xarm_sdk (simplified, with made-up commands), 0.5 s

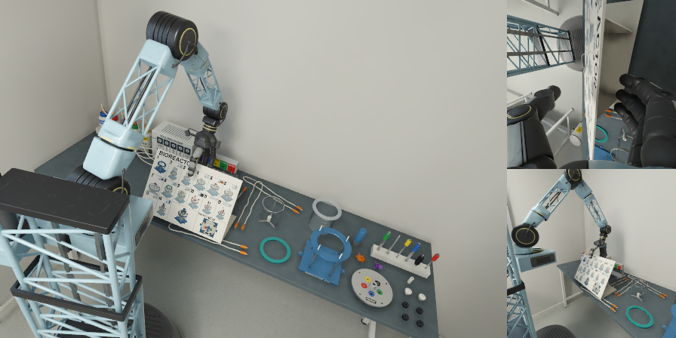R 530 -180 1056, -40 9 -91, 89 -19 -41, 101, tips 0 -68 176, 30 57 178, 0 56 178, -30 57 178. Base. Camera -588 -432 2015, 78 1 -62, 15 -97 17
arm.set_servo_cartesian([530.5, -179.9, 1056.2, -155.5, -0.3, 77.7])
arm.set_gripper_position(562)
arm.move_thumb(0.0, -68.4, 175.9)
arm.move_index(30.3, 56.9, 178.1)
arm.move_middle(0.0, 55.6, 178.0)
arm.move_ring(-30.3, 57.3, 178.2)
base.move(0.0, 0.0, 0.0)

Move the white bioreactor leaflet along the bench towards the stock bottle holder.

arm.set_servo_cartesian([518.7, -177.3, 1036.1, -155.7, -0.3, 77.7])
arm.set_gripper_position(348)
arm.move_thumb(0.0, -49.7, 176.0)
arm.move_index(30.3, 34.5, 178.1)
arm.move_middle(0.0, 33.1, 178.0)
arm.move_ring(-30.3, 34.6, 178.2)
base.move(0.2, 0.0, 0.0)
